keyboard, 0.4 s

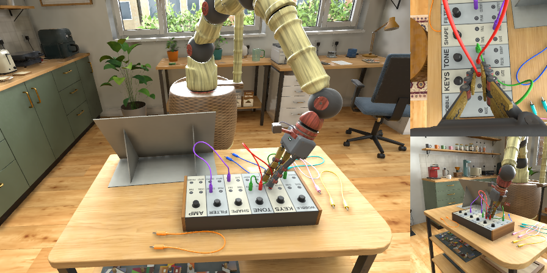R 191 479 581, -43 90 -1, -3 -1 100, 10. Base. Camera 576, -2 48 88, 100 4 0

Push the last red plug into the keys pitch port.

> d1 f4 j2 x9
